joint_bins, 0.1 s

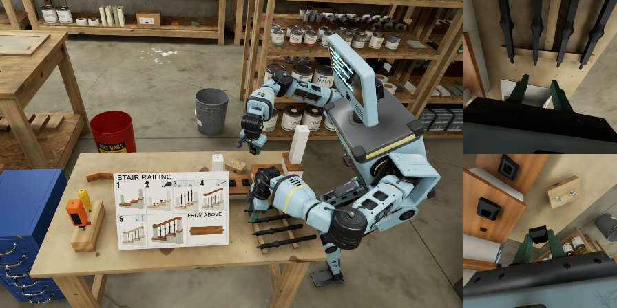R joints 140 16 -106 81 -69 101 15, 525 -112 173, -22 -27 -94, 74 -67 2, 31. L joints 129 39 -100 99 83 -78 60, 580 192 98, 18 1 -98, 1 100 1, 44. Torso joints 287. Base. Camera 800 910 1058, -12 -74 -66, -99 11 7

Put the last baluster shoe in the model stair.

128 126 131 133 141 123 166 1 128 128 128 128 128 128 128 102 128 128 128 128
